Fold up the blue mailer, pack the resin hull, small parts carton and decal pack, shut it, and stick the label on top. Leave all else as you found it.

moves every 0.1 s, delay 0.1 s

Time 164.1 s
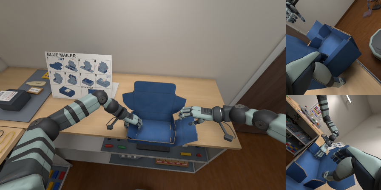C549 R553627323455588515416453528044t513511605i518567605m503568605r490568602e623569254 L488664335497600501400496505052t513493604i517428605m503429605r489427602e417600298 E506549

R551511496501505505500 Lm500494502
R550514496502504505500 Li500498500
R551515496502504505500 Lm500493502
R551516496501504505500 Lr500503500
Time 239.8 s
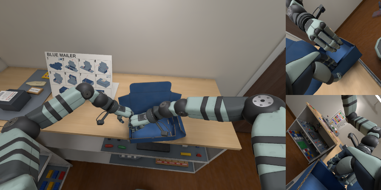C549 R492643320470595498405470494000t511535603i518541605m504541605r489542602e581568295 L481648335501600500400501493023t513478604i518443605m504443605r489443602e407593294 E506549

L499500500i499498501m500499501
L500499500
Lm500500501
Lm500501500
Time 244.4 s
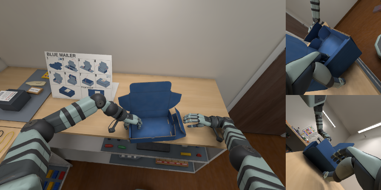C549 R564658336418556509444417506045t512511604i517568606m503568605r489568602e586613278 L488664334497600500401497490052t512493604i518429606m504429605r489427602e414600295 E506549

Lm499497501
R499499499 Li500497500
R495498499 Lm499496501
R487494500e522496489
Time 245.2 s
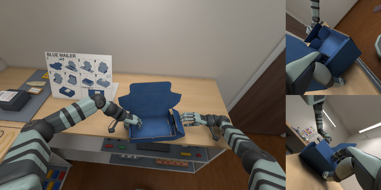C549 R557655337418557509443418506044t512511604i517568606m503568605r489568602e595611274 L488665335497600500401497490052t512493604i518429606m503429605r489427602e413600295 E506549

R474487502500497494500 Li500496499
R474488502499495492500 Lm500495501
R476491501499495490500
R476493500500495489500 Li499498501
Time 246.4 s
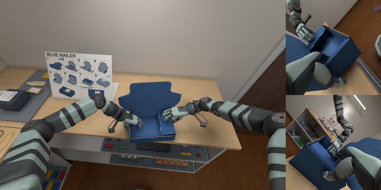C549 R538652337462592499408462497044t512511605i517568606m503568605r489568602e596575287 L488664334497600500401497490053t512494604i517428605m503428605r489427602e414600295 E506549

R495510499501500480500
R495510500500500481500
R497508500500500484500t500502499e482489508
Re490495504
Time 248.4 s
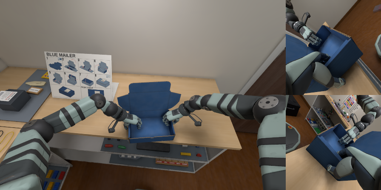C549 R541661337498600499400498498005t513532601i517549603m503551603r489554602e586566293 L488664335497600501401497490053t512494604i517427605m503430605r489427602e413600295 E506549

R498495499i500486494m500494498r500496500 Li501502500
R498494500t503523489i500485494m501493498r501495498 Lm499490501
Rt503524489r501494498 Lt500499500
R499496500m501493497 Lt500498500i500503500m500498501r500503500
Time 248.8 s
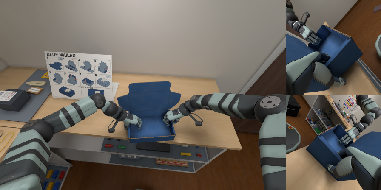C549 R541660337498600499400498497004t513533602i517549604m503550603r489550603e587565292 L488664334497600500401497490054t513494605i518427605m503428605r489427602e413600295 E506549

Rt503524488i499485493 Lt500494499i499505500m500502500r500506500
Lt500494500i499504500m500503500
Lt500494500i499505500m500504500r500505500
Lt500495500i500506500m500505500r500504500
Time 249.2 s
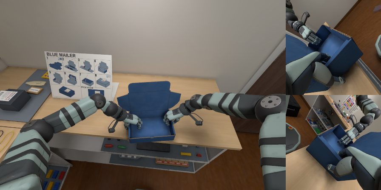C549 R541660337497600499400497497004t513533602i516549604m504550604r490550603e587565292 L488664334497600500401497490049t513490604i518428605m503429605r489432602e413600295 E506549

R499498500t502518492i502489496m500494497 Lt500497500i500505500
R499500500t502513495i502492497m499495498r500496498 Lt500499500i500504500m500502500
R499502500t501510497i501494498m499496498r500497499 Lt500501500
R499503499t500508497i500495498m500497498 Lt500502500i500503500
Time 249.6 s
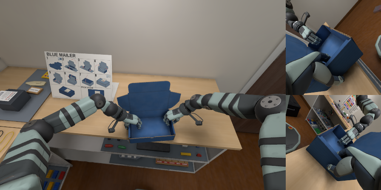C549 R541660337497600499400497497004t513532603i517549604m504550604r489550602e587565292 L488664334498600500401498490045t513488605i518428605m503433605r489436602e413600295 E506549

R499503499t500507498i500496499m500498499r500498499 Lt500502500
R499504499t500506498i500497499 Lt500502500
R499504499t500505498i500498499
Rm500499499r500499500 Lt500501500m500499501
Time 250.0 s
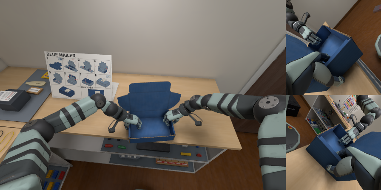C549 R541661338497600500400497497006t513531603i518548604m503549603r489549602e586566292 L488664334497600500401497490047t513490604i518428605m503433605r489436602e414600295 E506549

Rt500505499i500499500
R500503499 Lt500501500i500502501
Rt500505499i500500501
L498503498
Rm500500501 L500497499i500502500m500498500r500498500
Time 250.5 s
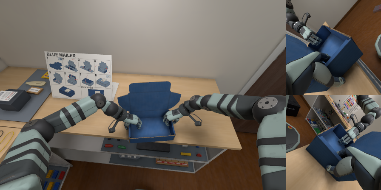C549 R541661338497600500400497497007t512530604i518549605m503549603r489549602e586566293 L488664335497600500401497490049t513492604i518428605m503433605r489436602e414600295 E506549

Ri500499499 L499487499r500495500
Rt500505499 L497473499t500499500m500498500r500494500
Rt500506499i500498499m500498499 L495471499e496489502
L496484498
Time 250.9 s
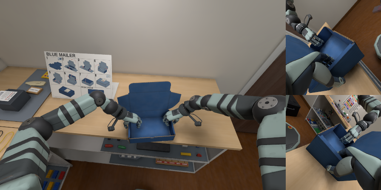C549 R541662337497600500400497497007t513530604i518549605m503550604r489550602e586566292 L488659334495600500401495490049t513492604i518430605m503431605r489432602e413597295 E506549

hold
Ri500497499m500497499 L500500499
hold
L500491499t500496500i500503500m500503500r500503500
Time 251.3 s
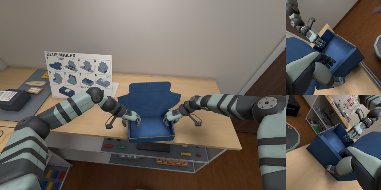C549 R541662337497600500400497497006t512531604i518549605m503549604r489550602e586566292 L487655334495600500401495490049t513491604i518430605m503430605r489430602e412596295 E506549

Rt501505498 L499474499t500493500i500507500m500507500r500507500
L505464498t500490500i500510500m500510500r500510500
L516465494500500498500t500490500i500510500m500510500r500510500
L530474490500500496500t500493499i500504499m500502499r500506500e514498509
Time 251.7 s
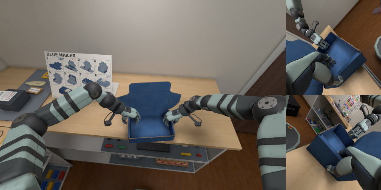C549 R541662337497600500400497497006t512530604i518549605m503549604r489550602e586566292 L487646334495600500401495490036t513485604i518436605m503436605r489436602e412591297 E506549

L542482486500500495500t500501500i500501500m500501500r500501500e521505510
L549489484500500494500t499500500i500502500m500502500r500502500e525509510
L551493484501500494500t500499500i500501500m501500500e528509510
L550497486501500494500t501484496i500508498m501504499e529511508
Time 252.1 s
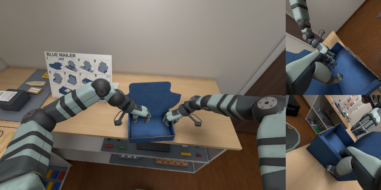C549 R541662337497600499400497497006t512530604i518549605m503549604r489550602e586566292 L503638329502600500401502490028t513481604i518441605m503441605r489441602e419592300 E506549

L548502488501500494500t500498500i500501500m500502500
L546506490501500495500t500495499i500503500m500502500
L544509492501500496500t501489497i500507499m500505499
L538511494501500496500t500504501i500499500m500500501e528513501
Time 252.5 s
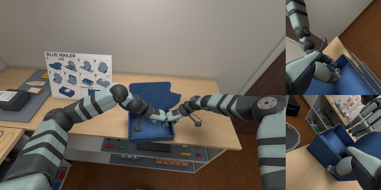C549 R541662337497600499400497497006t512530604i518549605m503549604r489550602e586567292 L524639324510599501401510490017t513474603i518445605m503443605r489443602e431596304 E506549

L528515496i500496501m500499501
L516514498
Lm500499500
L500502499
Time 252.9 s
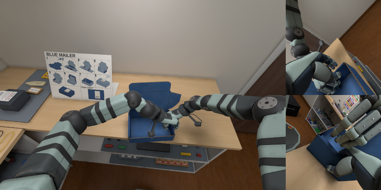C549 R541662337497600499400497497006t512531604i518549605m503549604r489550602e586566292 L537644322513599501401513491020t513476604i518444605m504444606r489443602e441600304 E506549

L499499499
hold
hold
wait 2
L498499500
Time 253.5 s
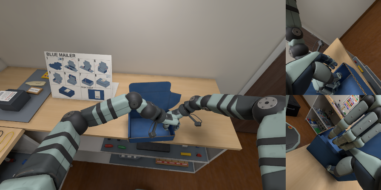C549 R541662337497600499400497497006t512530604i518549605m503549604r489550602e586566292 L537644322513599502401514491022t513478604i518443605m504443605r489443602e441601304 E506549

hold
hold
hold
L500504499
L499508498
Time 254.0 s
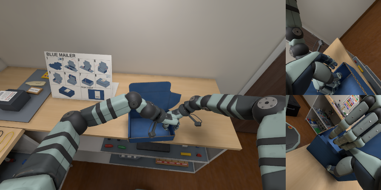C549 R541662337497600499400497497006t512530604i518549605m503549604r489550602e586566292 L537644322513599502401514490022t513478604i518443605m504443605r489443602e441601304 E506549

L499508498
L499506499
Rt501505499r501498499 L500506499
L499507499
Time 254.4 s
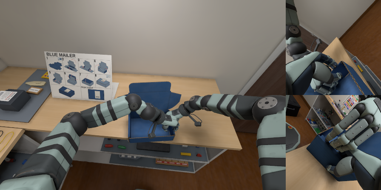C549 R541662337497600499400497497006t512530604i518549605m503549604r489550602e586566292 L537647322514599502401514491022t513478604i518443605m504443605r489443602e441602303 E506549

L498508499
L498509499
L498509499
L497509499
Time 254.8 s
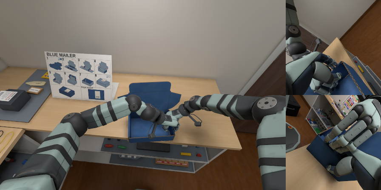C549 R541662338497600500400497497006t512530604i518549605m503549604r490549602e586567292 L538648323515599502402515491022t513478604i518443605m504444604r489443602e441602303 E506549

Lm499498503
hold
hold
L497505499m500497504
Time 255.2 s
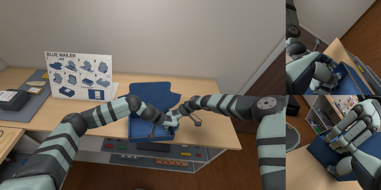C549 R541662338497600500400497497006t512530604i518549605m503549604r490549602e586567293 L538648323515599503402516491022t513478604i518443605m503444604r489443602e440603303 E506549

L497500499
L497497499e502500500
L498494499
L498495499m500501500
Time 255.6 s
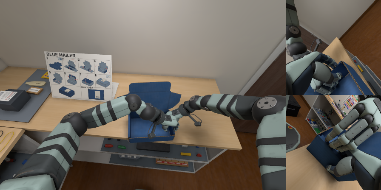C549 R541662337497600499400497497006t513530604i518549605m503549604r490549602e586567292 L537647322514599502401514490023t513478604i518443605m503441607r489443602e440602303 E506549

L498497499m500502498
R500501499 L497501499
R500502499r500499500 L498503499
R500502499 L499504499
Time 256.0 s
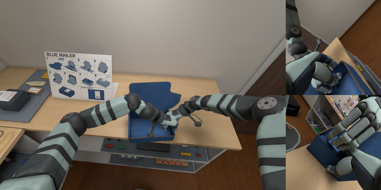C549 R541662337497600499400497497006t513530604i518549604m503549604r490549602e586567292 L536647322513599502401514490022t513478604i518443605m503443606r489443602e440602303 E506549

R500503499 L499504499
L498505499
R500504499 L498506499
R500504499 L498508499
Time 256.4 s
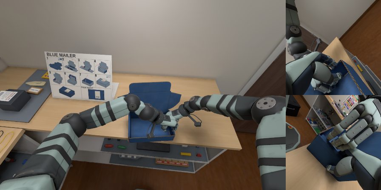C549 R541663338497600500400497497006t513530604i518548604m503549603r490549602e586567293 L536648323514599502401514490022t513478604i518444605m503443605r489443602e440603303 E506549

R500504499 L498509499
L498509499
hold
hold
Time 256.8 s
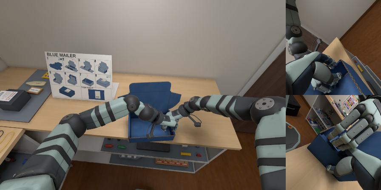C549 R541663338497600500400497497006t513530604i518548604m503549603r490549602e586568293 L536648323515599502402515491022t513478604i518444605m503444605r489443602e439603303 E506549

hold
hold
Lm500498501
L499501498i500498500
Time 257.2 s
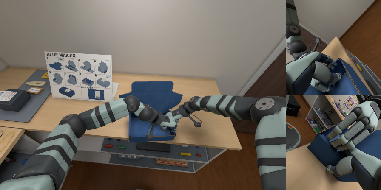C549 R541663337497600499400497497006t513530604i518548604m503549603r490549602e586568293 L535650323514599502401514490021t513478604i518444605m503445605r489443602e439603302 E506549

L499495498m500497501
L500489498
L504488499
L506491499i500501500m500501500
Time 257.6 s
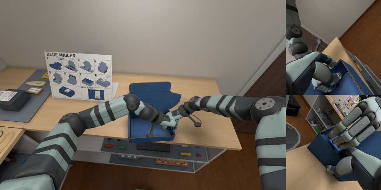C549 R541663337497600499400497497006t513530604i518548604m503549603r490549602e586568292 L535647322514599502401514490023t513478604i518442605m503442606r489443602e439602303 E506549

L504495500
hold
hold
hold
L500503499
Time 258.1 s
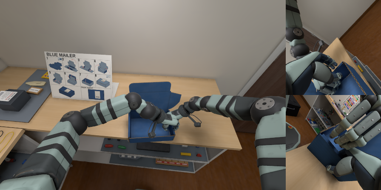C549 R541663337497600499400497497006t513530604i518548604m503549603r490549602e586568292 L537645322513599502401514490022t513478604i518443605m503443605r489443602e441601304 E506549

L500507499
R500502499 L499507499
L499505499
R500503499 L499505499
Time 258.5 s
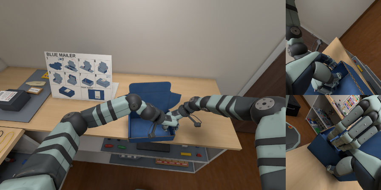C549 R541664337497600499400497497006t513530604i518548604m503549603r490549602e586568292 L537647322514599502401514491022t513478604i518444605m503444605r489443602e440602303 E506549

L498506499e500507497
R500503499 L498508499
R500503499 L498509499m500499501
hold
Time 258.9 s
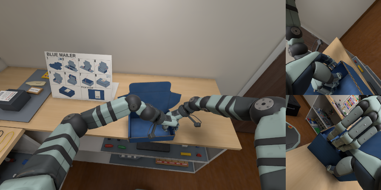C549 R541664338497600500400497497006t513530604i518548604m503549603r490549602e586568293 L537648323515599502402515491021t513478604i518444605m503445604r489443602e440603303 E506549

Lm500498502
hold
Lm500497502
hold
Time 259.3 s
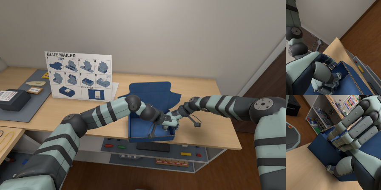C549 R541664338497600500400497497006t513530604i518548604m503549603r490549602e586568293 L537648323515599502402515491021t513478604i518444605m503445604r489443602e440603303 E506549

Lm500497503
Rt501505499i500499500m501499500 Lm500496503
Rt500502500m500499500
Rt500499500i500501500m500501500r500501500
Lm500495503
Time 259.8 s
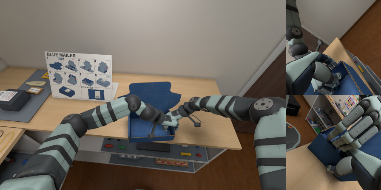C549 R541664338497600500400497497006t513530604i518549605m503549604r490549602e586568293 L537648323515599502402515491021t513478604i518444605m503445604r489443602e440603303 E506549

Rt500499500i500501500m500501500r500502500
Rt500499500i500501500m500501500 Li500499501m500495504
Rt500497500i500503500m500503500r500503500
Rt500496500i500504500m500504500r500504500 Lm500495504
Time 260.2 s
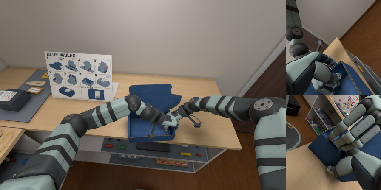C549 R541665337497600499400497497010t512528604i518550605m503550604r490551602e585569293 L537648323515599502402515491022t513478604i518443606m504444605r489443602e440603303 E506549

Rt500495500i500504501m500504501r500506500 Li500501499
Ri500504500m500503501 Li500501499m500494503
Ri500503500m500502501
Ri500502500m500502501
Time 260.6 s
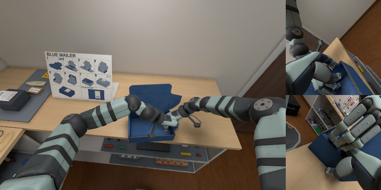C549 R541665337497600499400497497019t512523604i518555605m503555604r490557602e585569293 L537648323515599503402516491022t513478604i518444605m504444605r489443602e440603303 E506549

Rt500499500 Lm499493503
Lm499493504
hold
L498509499
R500499500 L498510499
L497511499
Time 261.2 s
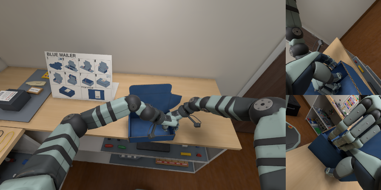C549 R541664338497600500400497497021t512522604i518556605m503556605r490557602e586569293 L537648323515599503402516491022t513478604i518443605m503444605r489443602e440603303 E506549

R500498500
Lm499492504
hold
hold
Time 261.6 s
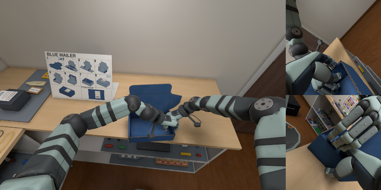C549 R541664338497600500400497497021t512522604i518556605m503556605r490557602e586568293 L537648323516599503402516491022t513478604i518443605m503444605r489443602e440603303 E506549

L497512499
hold
L496513499
hold
L496514499m500492504
L496515499
hold
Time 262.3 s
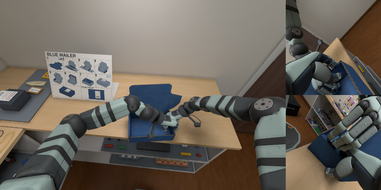C549 R541664338497600500400497497021t512522604i518556605m503556605r490557602e586568293 L537648323516599503402516491022t513478604i518443605m503443605r489443602e440604303 E506549

hold
Lm499493504
hold
R501500500
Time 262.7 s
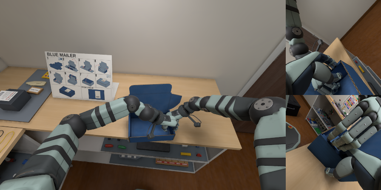C549 R541664338497600500400497497021t512522604i518556605m503556605r490557602e586568294 L537648323517599503402517491023t513478604i518443605m504442605r489443602e440604303 E506549

hold
Lm499494504
hold
L497513499
L497512499
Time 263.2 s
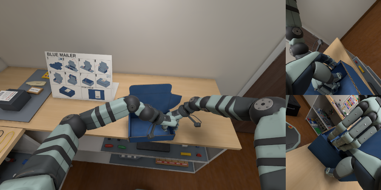C549 R541664338497600500400497497021t512522604i518556605m503556605r490557602e586568293 L537648323517599503402517491023t513478604i518443605m503443605r489443602e439604303 E506549

L498511499
L498509499
L498508499
L498507499
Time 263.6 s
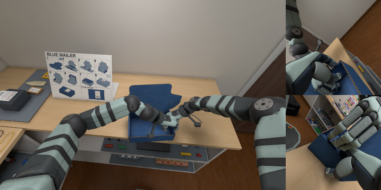C549 R541664338497600499400497497021t512522604i518556605m503556605r490557602e586568293 L537648323516599503402516491022t513478604i518443605m503443605r489443602e440603303 E506549

L499506499m499494504
L499505499
hold
Lm500495502
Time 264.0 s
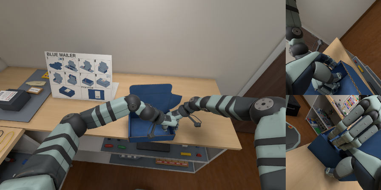C549 R541664338497600499400497497021t512522604i518556605m503556605r490557602e586568293 L537647323515599502402515491022t513478604i518443605m503443607r489443602e440603303 E506549

hold
hold
L500506499m500495501
L500505499
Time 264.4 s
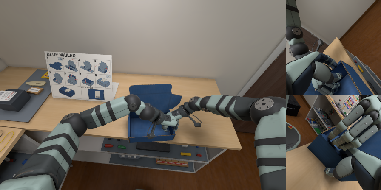C549 R541664338497600499400497497021t512522604i518556605m503556605r490557602e586568293 L537647323515599502402515491022t513478604i518443605m503443607r489443602e440603303 E506549

L500504499m499495501
L501502499
L501501499
L500499499
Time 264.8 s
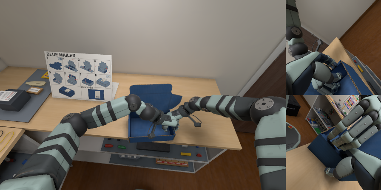C549 R541664337497600499400497497021t512522604i518556605m503556605r490557602e586568293 L537648322514599502401514491023t513478604i518443605m503443606r489443602e440602303 E506549

L499497499m500497501
L500496499
L500495499m501503499
L499495498m501504498
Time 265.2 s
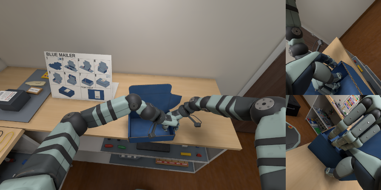C549 R541664337497600499400497497021t512522604i518556605m503556605r490557602e585568292 L537647322514599502401514490025t513478604i518443605m503439607r489443602e440602303 E506549

Lm500504498
hold
L500499500m500501500
hold
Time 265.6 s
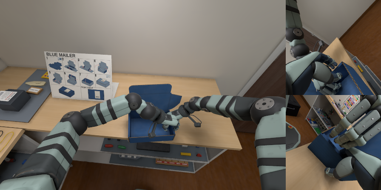C549 R541664337497600499400497497021t512522604i518556605m503556605r490557602e586568292 L537646322513599502401514490023t513478604i518443605m503443605r489443602e440601303 E506549

L498498499t500501500i500499500r500499500
L491490498m500499500
L481482498e486494500
L469482501499500502500e478491499
